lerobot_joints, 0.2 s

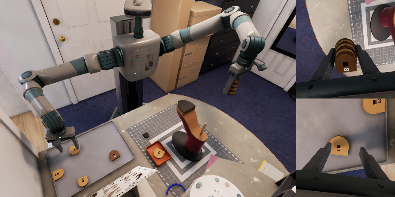R joints 118 104 -122 116 -98 89 -148, 344 -612 47, 0 0 -100, -32 -95 0, 76. L joints 133 32 -124 86 -55 86 -137, 632 244 350, 0 0 -100, 4 -100 0, 54. Torso joints 570. Base. Camera 952 -505 909, -59 40 -70, 53 85 4
{"right_j1.pos": 117.9, "right_j2.pos": 104.4, "right_j3.pos": -122.0, "right_j4.pos": 116.3, "right_j5.pos": -98.1, "right_j6.pos": 88.7, "right_j7.pos": -147.7, "right_grip.pos": 59, "left_j1.pos": 132.8, "left_j2.pos": 32.5, "left_j3.pos": -124.2, "left_j4.pos": 85.9, "left_j5.pos": -54.5, "left_j6.pos": 86.2, "left_j7.pos": -136.5, "left_grip.pos": 42, "t1.pos": 569.6, "forward.pos": 0.0, "left.pos": 0.0, "turn_left.pos": 0.0}

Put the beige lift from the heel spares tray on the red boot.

{"right_j1.pos": 117.6, "right_j2.pos": 104.3, "right_j3.pos": -122.2, "right_j4.pos": 117.9, "right_j5.pos": -98.6, "right_j6.pos": 88.3, "right_j7.pos": -146.5, "right_grip.pos": 59, "left_j1.pos": 132.9, "left_j2.pos": 32.5, "left_j3.pos": -124.2, "left_j4.pos": 85.9, "left_j5.pos": -54.5, "left_j6.pos": 86.2, "left_j7.pos": -136.5, "left_grip.pos": 34, "t1.pos": 569.7, "forward.pos": -0.2, "left.pos": 0.0, "turn_left.pos": 0.0}
